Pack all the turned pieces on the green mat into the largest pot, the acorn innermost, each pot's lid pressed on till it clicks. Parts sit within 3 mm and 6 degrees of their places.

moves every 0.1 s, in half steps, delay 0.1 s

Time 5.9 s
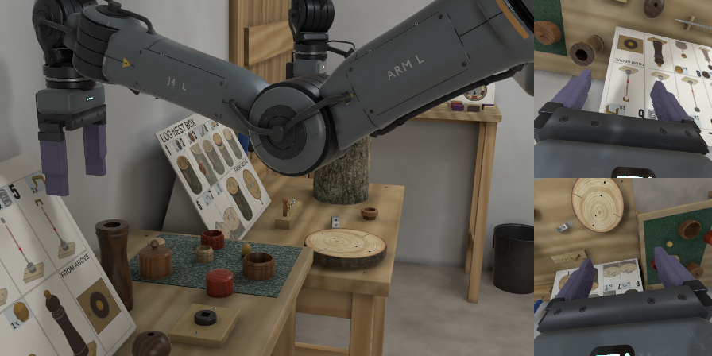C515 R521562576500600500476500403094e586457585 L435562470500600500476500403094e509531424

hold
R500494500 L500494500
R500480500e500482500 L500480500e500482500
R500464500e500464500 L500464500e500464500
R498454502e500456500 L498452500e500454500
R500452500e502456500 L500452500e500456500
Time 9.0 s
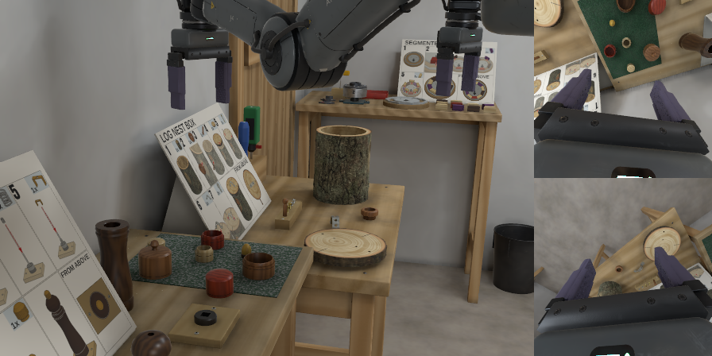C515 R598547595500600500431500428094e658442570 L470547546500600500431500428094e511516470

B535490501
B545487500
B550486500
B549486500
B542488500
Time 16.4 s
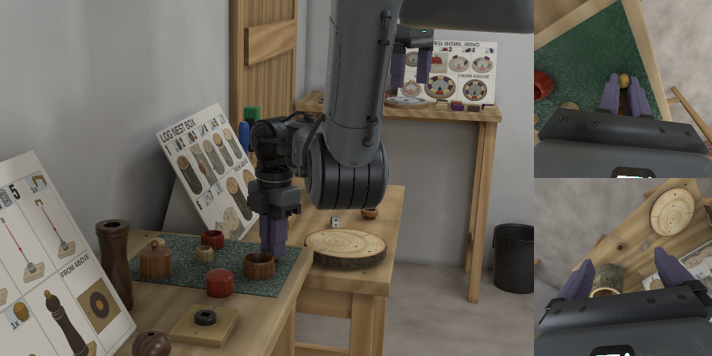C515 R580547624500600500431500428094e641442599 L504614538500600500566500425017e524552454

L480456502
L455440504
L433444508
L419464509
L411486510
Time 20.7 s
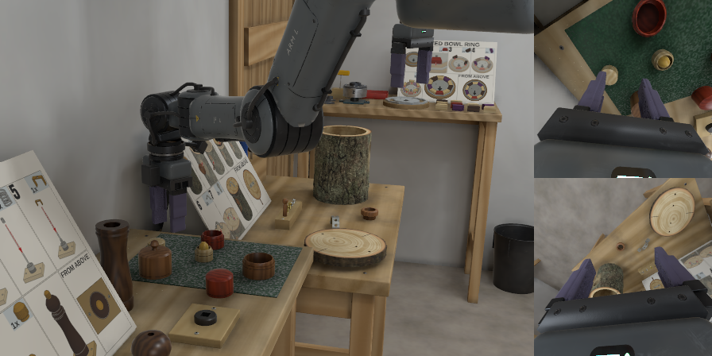C515 R580547624500600500431500428094e641442599 L450607550501600500566499425052e503537480

L473528512
L490514505
L498504500
hold
hold
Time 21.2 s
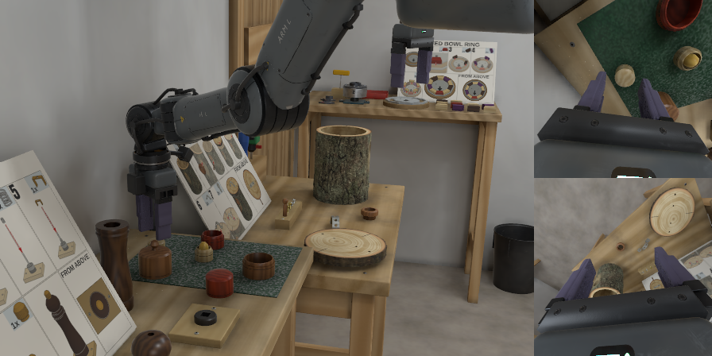C515 R580547624500600500431500428094e641442599 L447611551500600500566500425052e500534483

hold
L500518500
L502534500
L502530500
L500518500
L500508500
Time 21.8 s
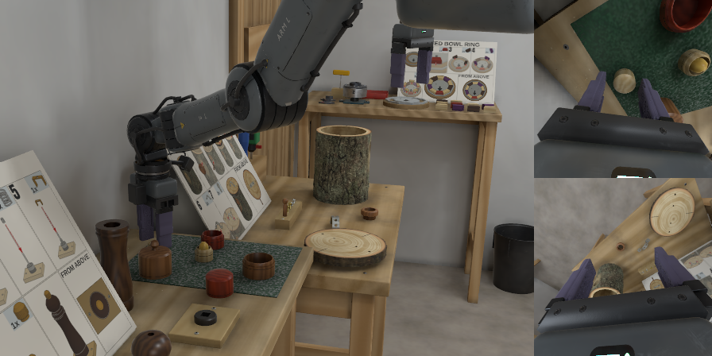C515 R580547624500600500431500428094e641442599 L447616551500600500566500425052e499533485

hold
L500500500
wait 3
L500500500500500500460
L500500500500500500460
L500500500500500500460
hold
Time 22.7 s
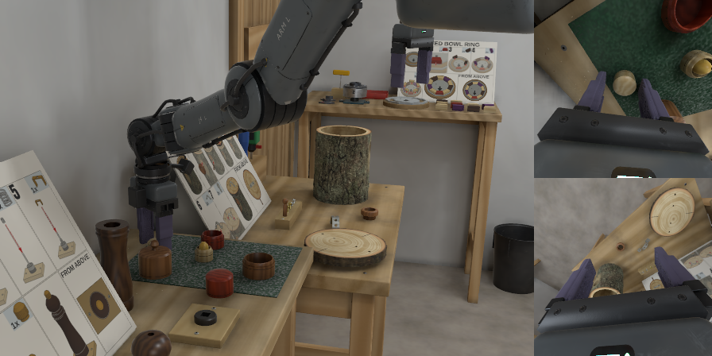C515 R580547624500600500431500428094e641442599 L447617551500600500566500425050e499532485

L500500500500500500460
L500500500500500500490
L504494498500500500490
L514480495500500500490
L533468487
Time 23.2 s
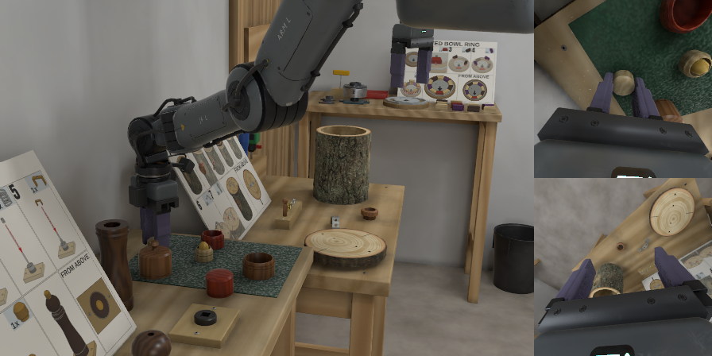C515 R580547624500600500431500428094e641442599 L448615551500600500566500425033e501534483

L554458477
L571456472
L577460470
L571474474
L556494479
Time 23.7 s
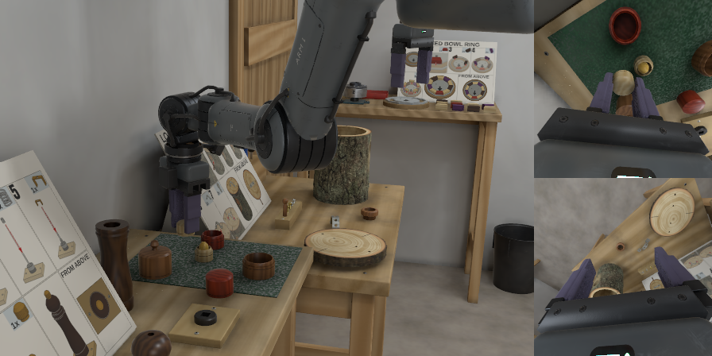C515 R580547624500600500431500428094e641442599 L466604544500600500566501425033e511546468

L535506487
hold
L502500498
hold
hold
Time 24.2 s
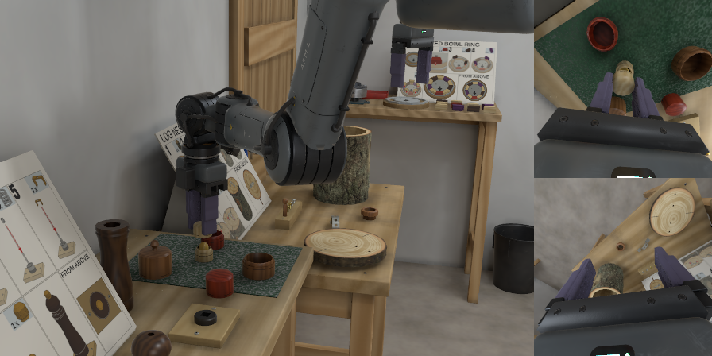C515 R580547624500600500431500428094e641442599 L471605542500600500566500425033e512547465

hold
L500504498
L502508496
L502512498
L502512500
L500518500
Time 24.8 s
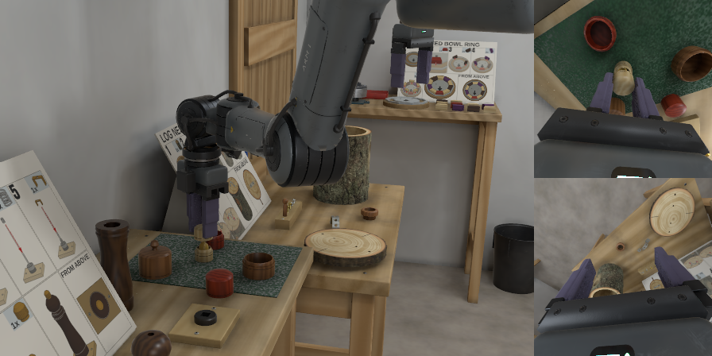C515 R580547624500600500431500428094e641442599 L471607542500600500566500425033e513547465

L500524500e508502497
L500522500e506502497
L500518500
L500518502
L502518500
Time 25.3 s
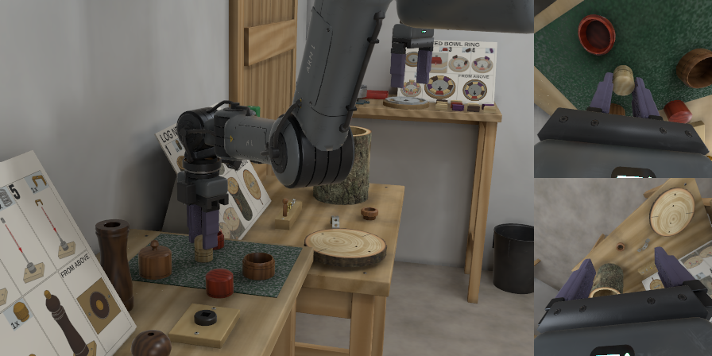C515 R580547624500600500431500428094e641442599 L471612542500600500566500425033e515548465

L502516498
hold
hold
L502498500
L502480504
L504454520
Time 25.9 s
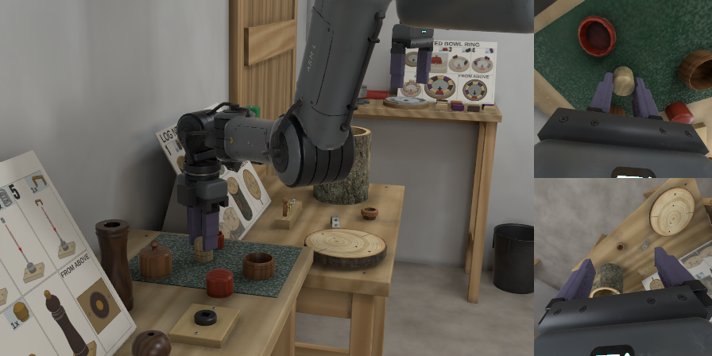C515 R580547624500600500431500428094e641442599 L471613542500600500566500425033e515548465

L505436539
L509448559
L510470567
L509496557
L507514539
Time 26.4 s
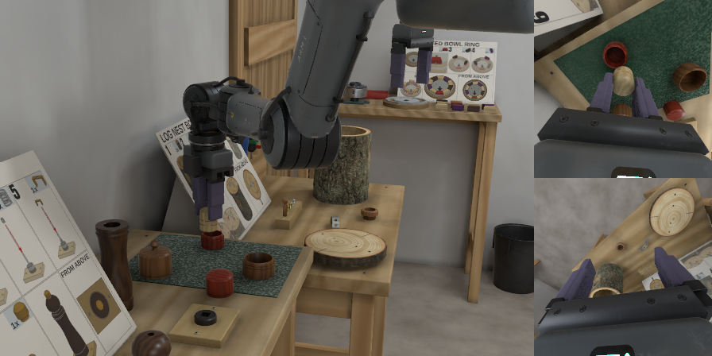C515 R580547624500600500431500428094e641442599 L473601554500600500566500425033e511543474

L505516516
hold
hold
L500500500
hold
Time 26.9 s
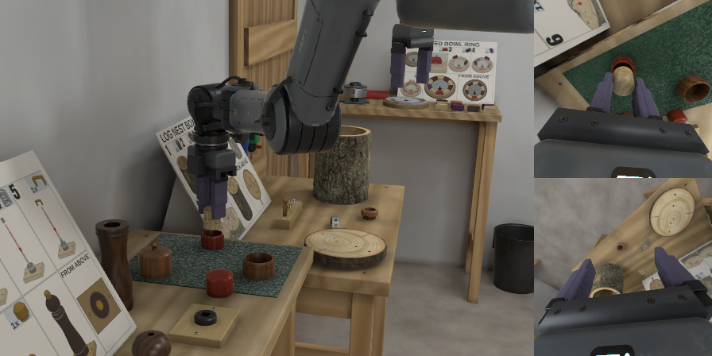C515 R580547624500600500431500428094e641442599 L474603559500600500566500425033e512540479

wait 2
Le495506488
hold
Le493508487
hold
Le493504491
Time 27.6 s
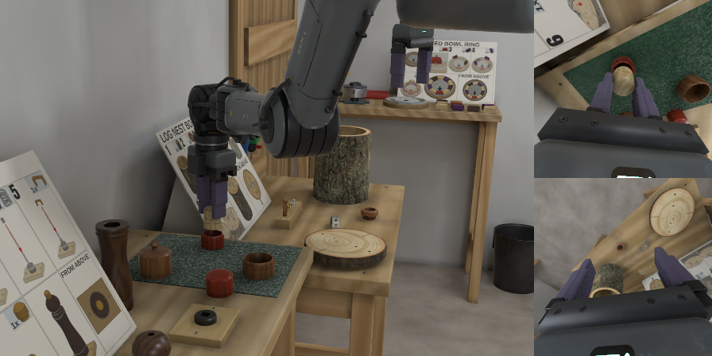C515 R580547624500600500431500428094e641442599 L474603559500600500566500425033e511541477

hold
L498510500
L500518500
L500522500
L500522500
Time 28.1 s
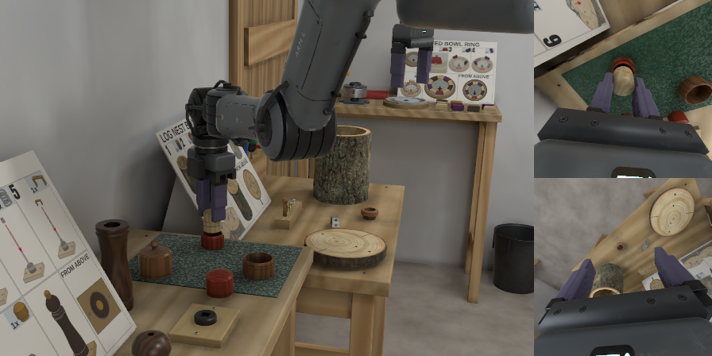C515 R580547624500600500431500428094e641442599 L474605559500600500566500425033e510541476

L500522500e492498499
L500522502
L498518500
L500510500
L500504500
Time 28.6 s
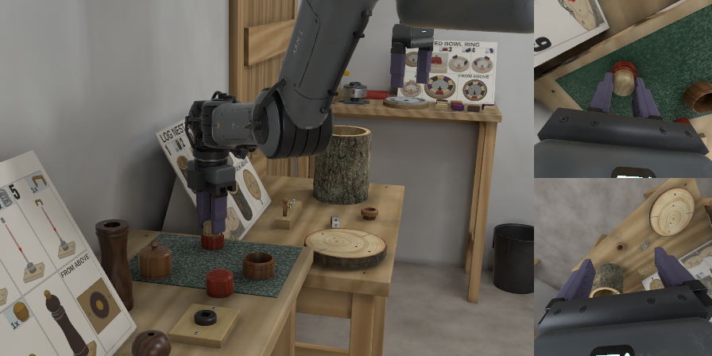C515 R580547624500600500431500428094e641442599 L474611559500600500566500425033e509541477

hold
hold
L500500500500500500531
hold
hold
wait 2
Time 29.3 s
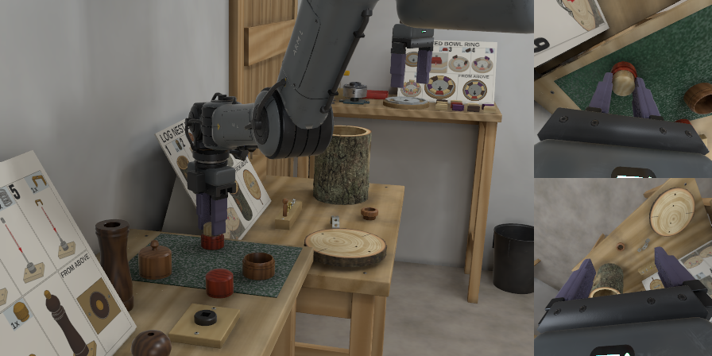C515 R580547624500600500431500428094e641442599 L474611559500600500566500425048e509541477

hold
L500496498
L500474496
L501452492
L502436474
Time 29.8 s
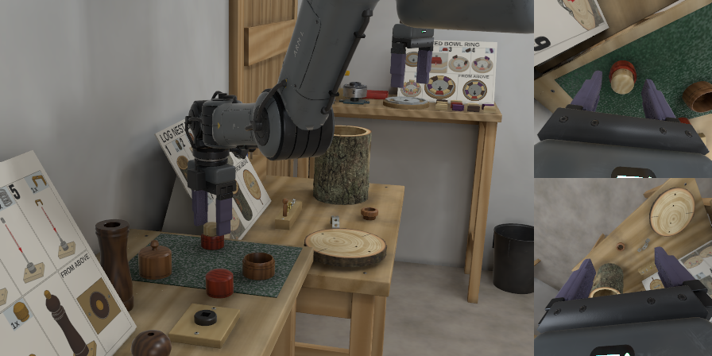C515 R580547624500600500431500428094e641442599 L474607558500600500566500425064e509542475

L506436452
L508462428
L511490415
L512514407
L512526411
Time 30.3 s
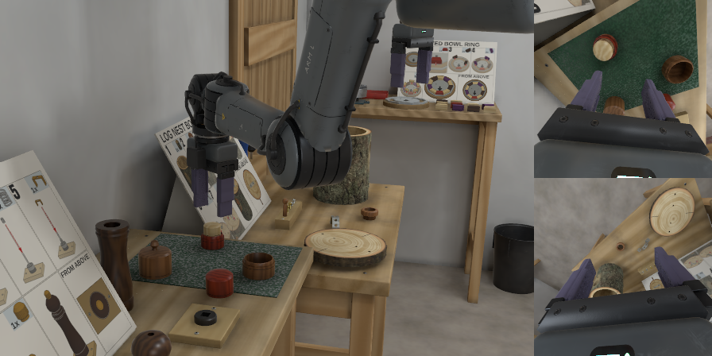C515 R580547624500600500431500428094e641442599 L476597541500600501566500425064e516550457

L510532412
L510534412
L512536413
L511532417
L508520430
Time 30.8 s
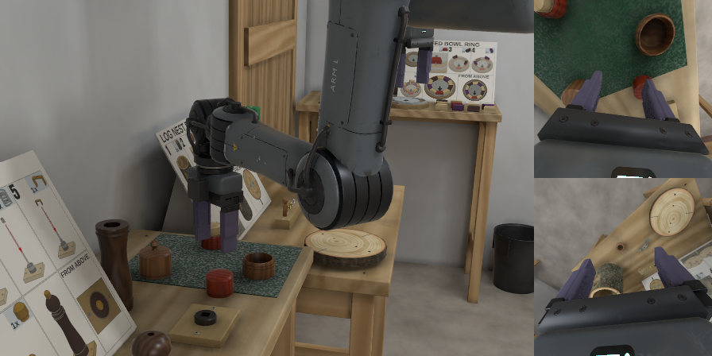C515 R580547624500600500431500428094e641442599 L479606517500600500566500425064e526554437

L506510448
L502504474
L501502492
hold
hold
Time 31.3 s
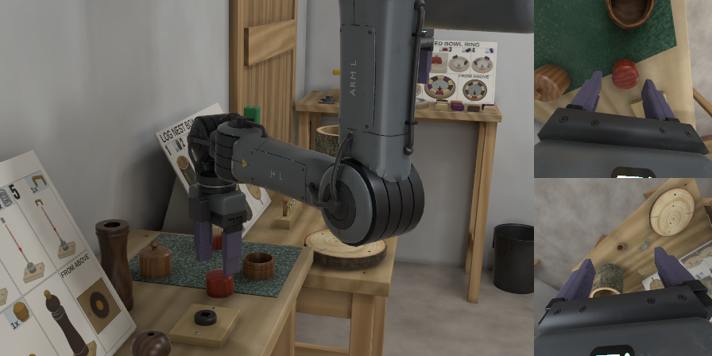C515 R580547624500600500431500428094e641442599 L480608508500600500566500425064e530554432

L500524500
L502546500
L502544498
L500528500
hold
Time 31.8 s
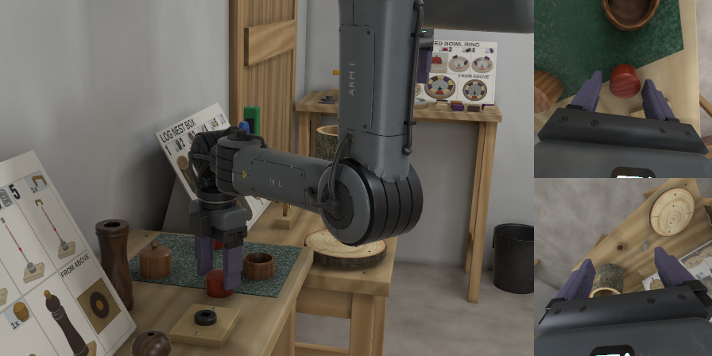C515 R580547624500600500431500428094e641442599 L480616508500600500566500425064e529554432

hold
L500500500
hold
L500500500500500500460
L500500500500500500460
L500500500500500500460
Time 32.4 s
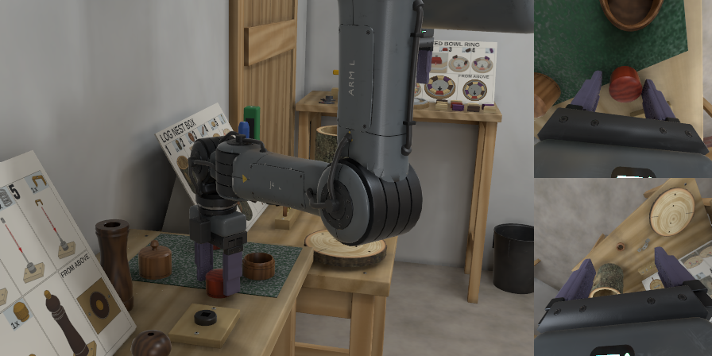C515 R580547624500600500431500428094e641442599 L480617508500600500566500425058e529554432

L500500500500500500460
L500500500500500500460
L500500500500500500490
L500498502500500500490
L499484514500500500490
L497470530
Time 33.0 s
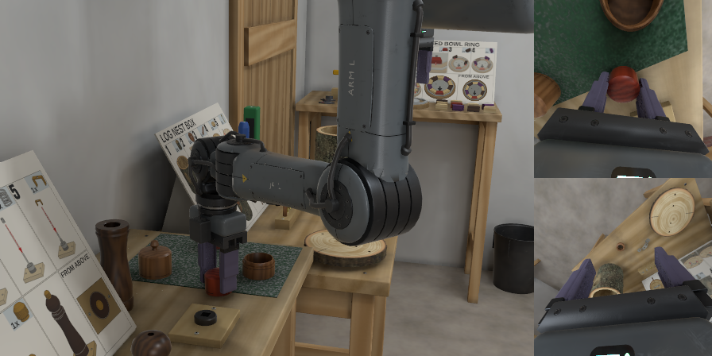C515 R580547624500600500431500428094e641442599 L480616508500600500566500425045e529554432

L493462556
L489460577
L488462593
L488466595
L488470595
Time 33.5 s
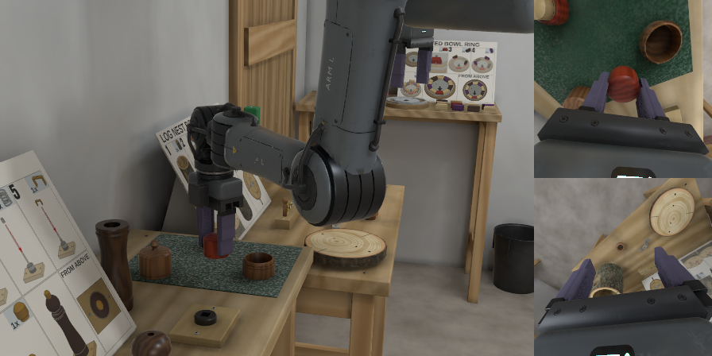C515 R580547624500600500431500428094e641442599 L478606530500600500566499425045e519552450

L488474597
L487480599
L488484595
L491496578
L493506556
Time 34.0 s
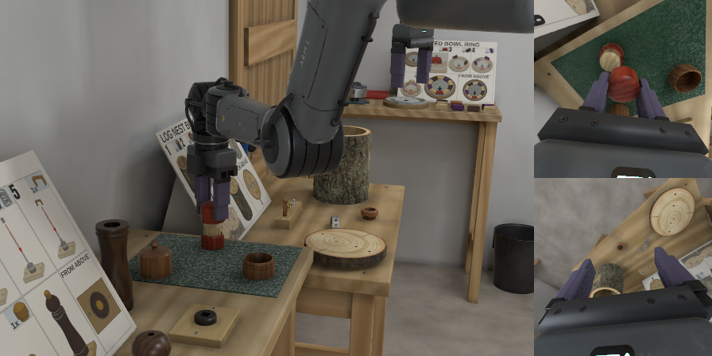C515 R580547624500600500431500428094e641442599 L474601555501600499566499425045e511543473

L498508528
hold
hold
hold
L498508500
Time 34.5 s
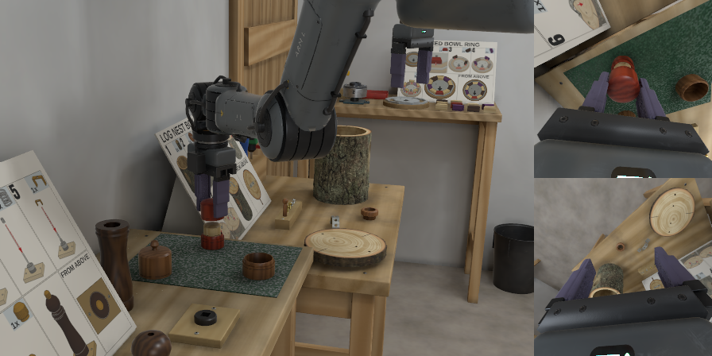C515 R580547624500600500431500428094e641442599 L474602559500600500566500425045e510542476

L498518500
L500524500
L502526500
L500524500
L500520500
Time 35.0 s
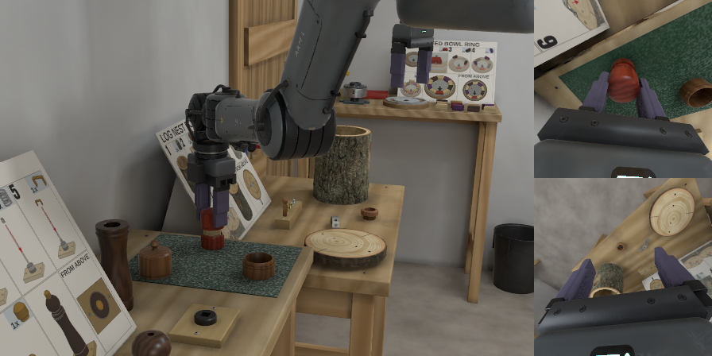C515 R580547624500600500431500428094e641442599 L474608559500600500566499425045e510541476

L500518500
L500516500
L500518500
L500518500
hold
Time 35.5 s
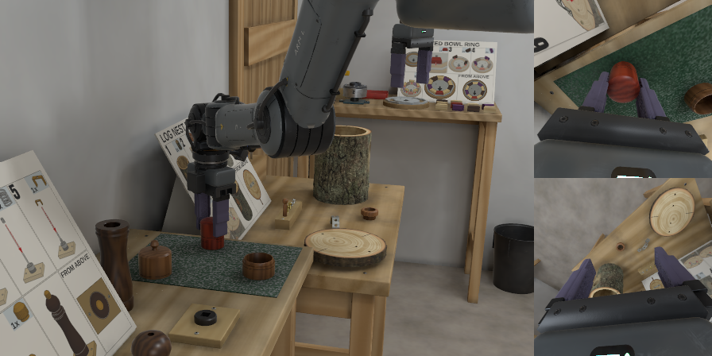C515 R580547624500600500431500428094e641442599 L474612559500600500566499425045e509541477

hold
L509500487
L519488471
L535472449
L544462434
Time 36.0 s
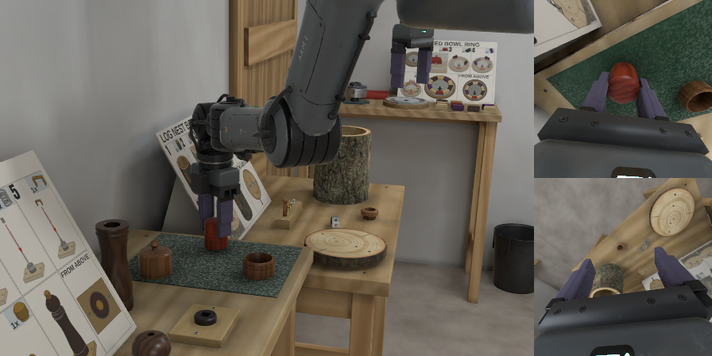C515 R580547624500600500431500428094e641442599 L478609553500600500566500425045e513545470

L553464424
L555466422
L555470420e535524417
L553478420e537518421
L544494436
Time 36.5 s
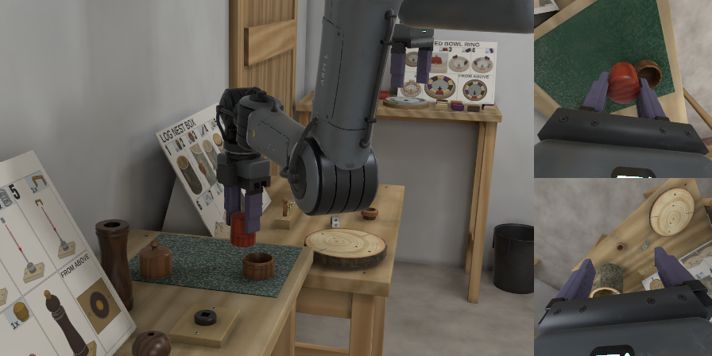C515 R580547624500600500431500428094e641442599 L493600532500600500566500425045e523553447

L532506455
L516506477
hold
hold
hold
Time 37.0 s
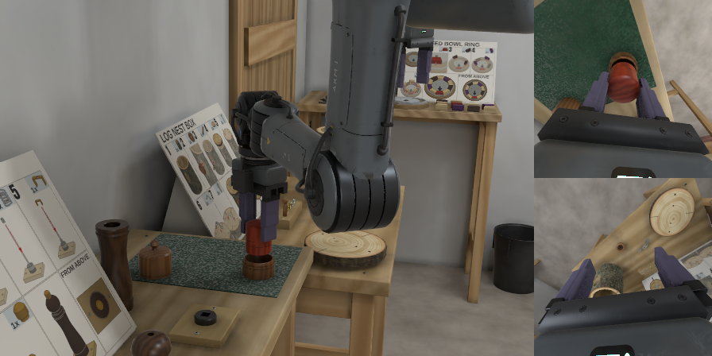C515 R580547624500600500431500428094e641442599 L497601526500600500566500425045e525554440

L500508500
L500518500
L500522500
L500524500
L500526500
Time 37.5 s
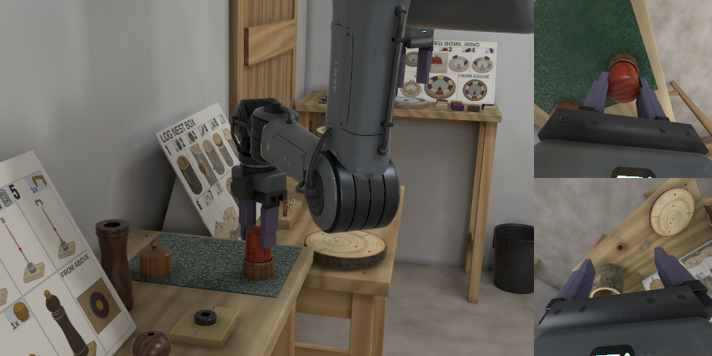C515 R580547624500600500431500428094e641442599 L497605526500600500566500425045e525554440

L500530500
L500524500
L500512500
hold
hold
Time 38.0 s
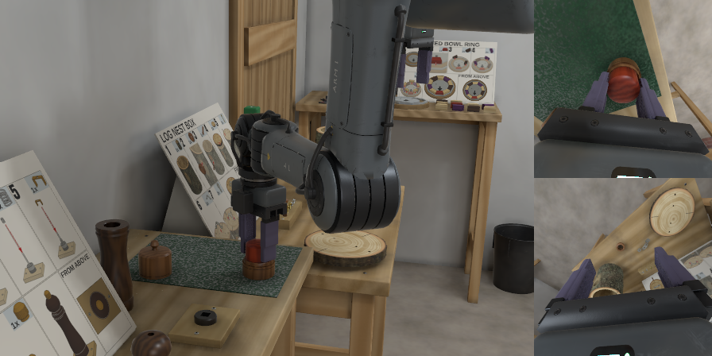C515 R580547624500600500431500428094e641442599 L497611526500600500566500425045e525554440

L500500500500500500533
hold
hold
L500500500
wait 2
L500496500
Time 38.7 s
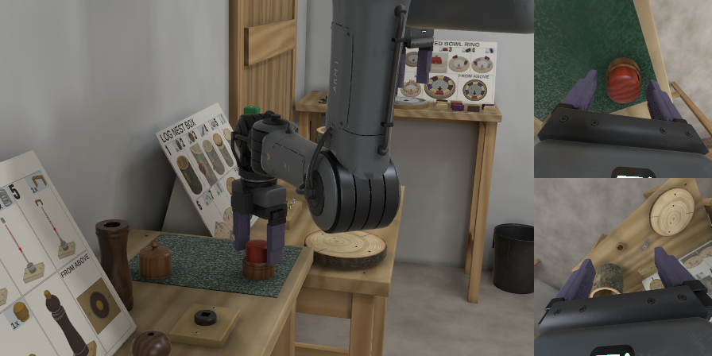C515 R580547624500600500431500428094e641442599 L497611526500600500566500425078e525554440

L496476500
L486452501
L462438501
L438438501
L418452501
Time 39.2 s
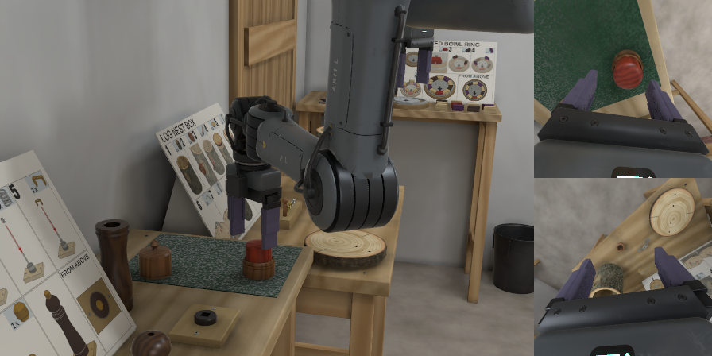C515 R580547624500600500431500428094e641442599 L491600526500600500566500425078e524554443

L405470502
L402488502
L402500502
L402512502
L406522500
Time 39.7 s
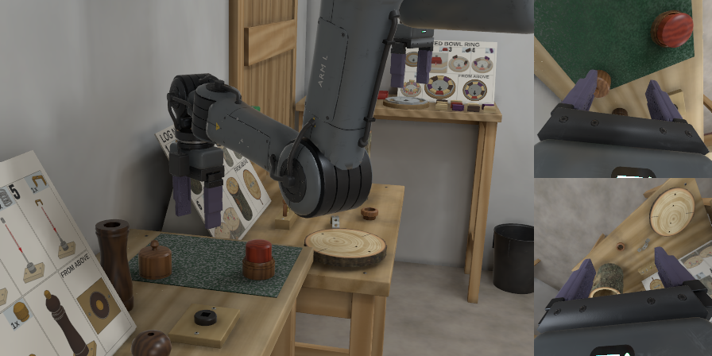C515 R580547624500600500431500428094e641442599 L465595526501600500566499425078e514551453

L428528500
L452528500
L476518500
hold
hold
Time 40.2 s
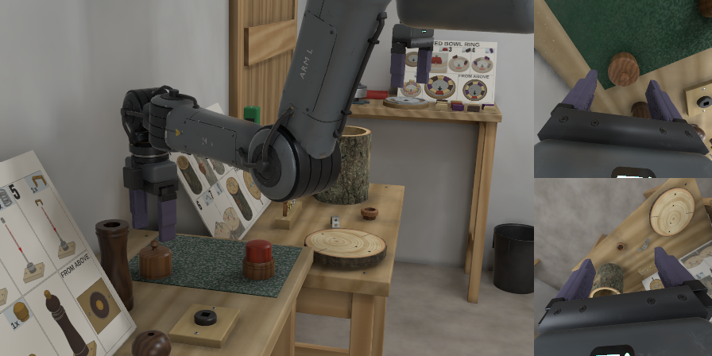C515 R580547624500600500431500428094e641442599 L451601526501600500566499425078e509549457

hold
hold
L500524500
L500548500
L500560498
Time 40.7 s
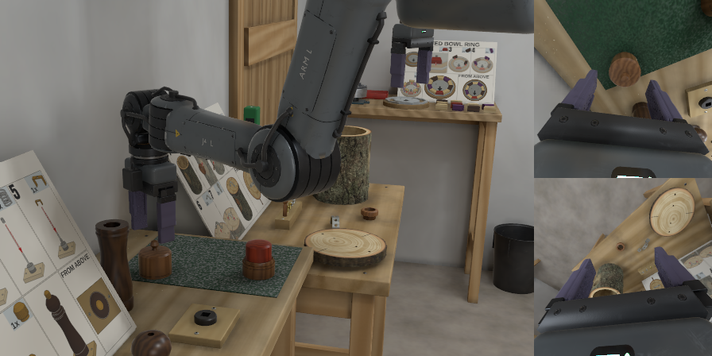C515 R580547624500600500431500428094e641442599 L450605526500600500566499425078e508549457

L500556500
L500542500
L500526500
L500514500
hold
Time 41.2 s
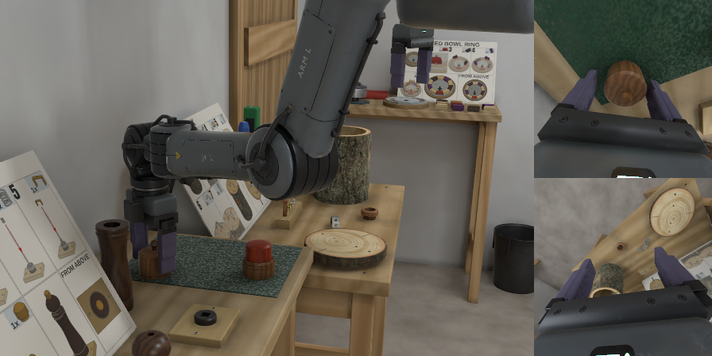C515 R580547624500600500431500428094e641442599 L450616526500600500566499425078e508549457

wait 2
L500500500500500500460
L500500500500500500460
L500500500500500500460
hold
L500500500500500500460
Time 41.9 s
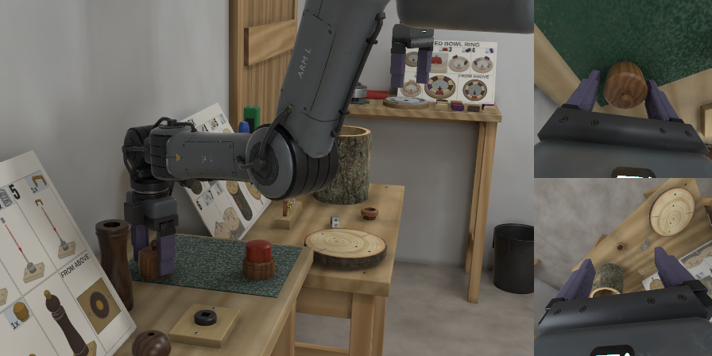C515 R580547624500600500431500428094e641442599 L450616526500600500566500425064e508549457

L500500500500500500490
L502498500500500500490
L510486499500500500490
L524470500
L548460500
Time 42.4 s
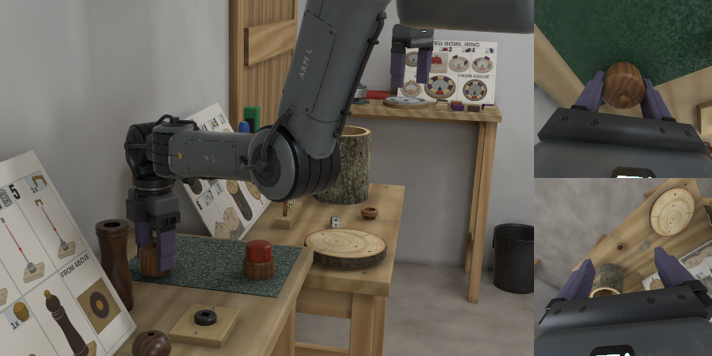C515 R580547624500600500431500428094e641442599 L453613526500600500566500425057e510550456

L570456500500500500500
L582458499
L586460499
L588464500
L588470500e532506473
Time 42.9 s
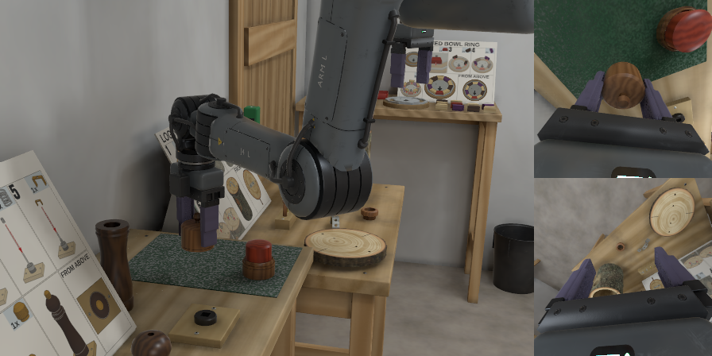C515 R580547624500600500431500428094e641442599 L475602526500600500566500425057e519553447

L589474498
L589480498
L572494498
L552504500
L526506502
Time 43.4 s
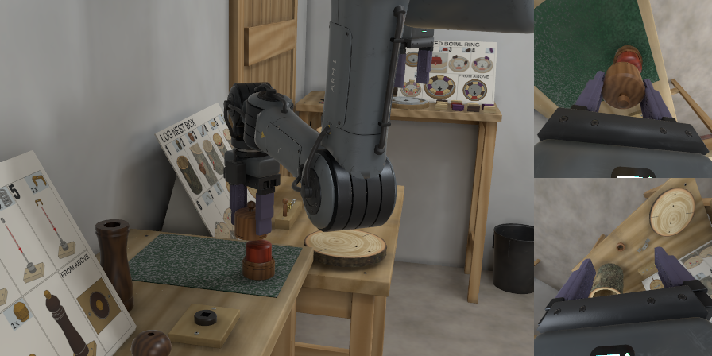C515 R580547624500600500431500428094e641442599 L495598526500600500566500425057e524554441

hold
hold
hold
L500508500
L500518500
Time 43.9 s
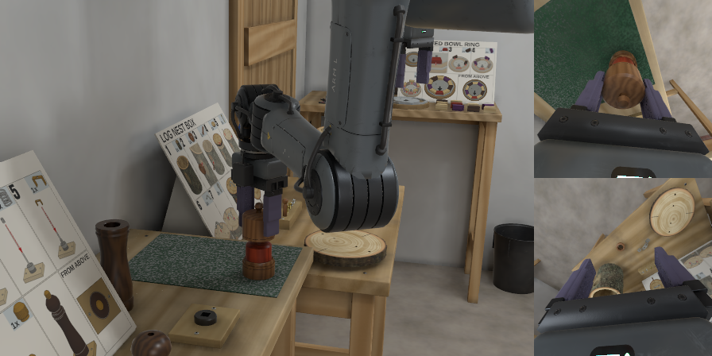C515 R580547624500600500431500428094e641442599 L497599526500600500566500425057e525554440

L502524500
L502526500
L500532500
L498536500
L500530500
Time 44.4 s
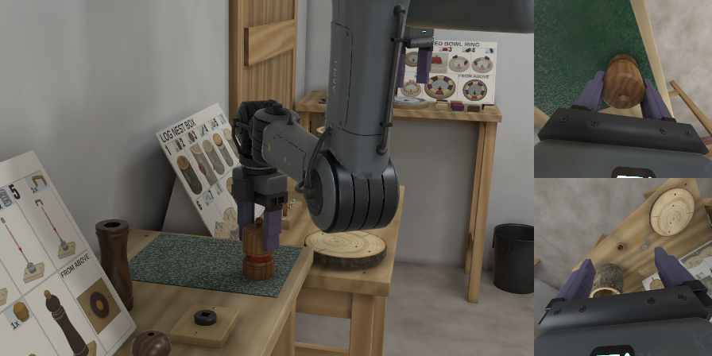C515 R580547624500600500431500428094e641442599 L497607526500600500566500425057e525554440

L500520500
L500518500
L500518500
hold
hold
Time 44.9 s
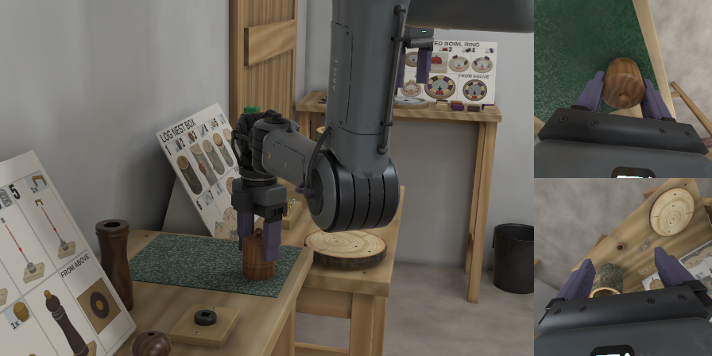C515 R580547624500600500431500428094e641442599 L497610526500600500566499425057e525554440

L500516500
hold
L500512500
L500498500
L500484500
L500482500
hold
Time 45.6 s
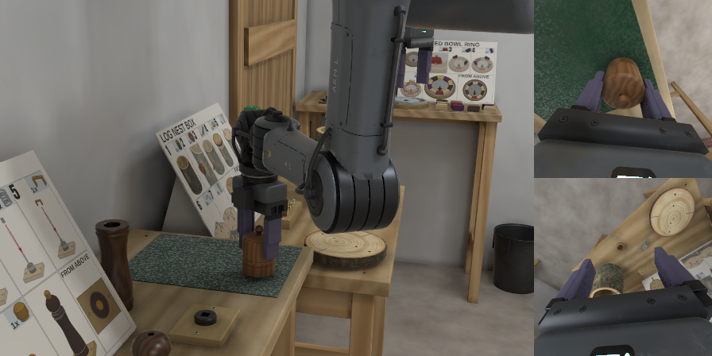C515 R580547624500600500431500428094e641442599 L497608526500600500566500425057e525554440

hold
hold
L500506500
L500512500
L500510500
L500506500
